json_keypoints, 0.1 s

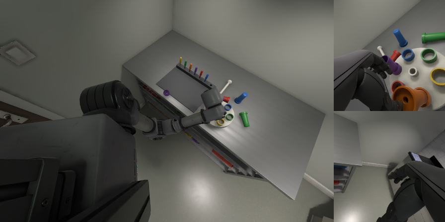R 487 -386 1226, 0 0 -100, 100 0 0, 96, tips 15 -12 123, 26 105 124, 5 106 125, -16 106 122, -40 102 103. L 491 325 995, 1 -2 -100, -80 -60 1, 60, tips 16 -10 125, 24 -85 125, 5 -85 125, -11 -40 66, -27 -38 60. Base. Head 81 66. Camera 169 59 1617, 6 40 -91, 99 -15 0
{"right": {"points": [486.5, -386.0, 1346.4, 428.7, -386.0, 1226.3, 544.7, -386.0, 1226.4], "thumb": [15.0, -12.1, 123.1], "index": [25.9, 105.4, 124.4], "middle": [5.0, 106.3, 125.3], "ring": [-16.1, 106.2, 121.7], "little": [-39.7, 102.0, 103.2]}, "left": {"points": [489.3, 327.8, 1115.0, 458.4, 301.2, 995.2, 522.7, 349.0, 994.8], "thumb": [15.5, -10.2, 124.6], "index": [24.0, -85.3, 125.3], "middle": [5.0, -85.2, 125.1], "ring": [-11.3, -40.3, 66.3], "little": [-27.0, -37.6, 59.7]}, "base": [0.0, 0.0, 0.000], "head": [1.422, 1.153]}

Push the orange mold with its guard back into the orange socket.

{"right": {"points": [485.8, -386.1, 1345.8, 427.8, -386.1, 1225.8, 543.8, -386.1, 1225.9]}, "left": {"points": [487.1, 327.0, 1111.8, 450.6, 296.9, 992.2, 525.1, 352.6, 991.6], "thumb": [10.3, 2.2, 123.5], "index": [24.1, -85.5, 125.3], "middle": [5.0, -85.4, 125.1], "ring": [-11.7, -40.2, 66.4], "little": [-27.5, -38.0, 59.3]}}
